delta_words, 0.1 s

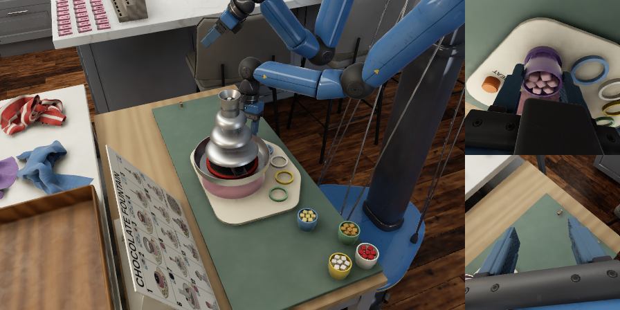R -89 502 1192, -69 70 18, 25 0 97, 68. L 17 768 1014, -10 98 -18, 88 0 -48, 51. Base. Camera 835, -2 64 76, 100 3 0

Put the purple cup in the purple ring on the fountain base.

R right 0 L down 5 tipaway 0 close 10 B500500500
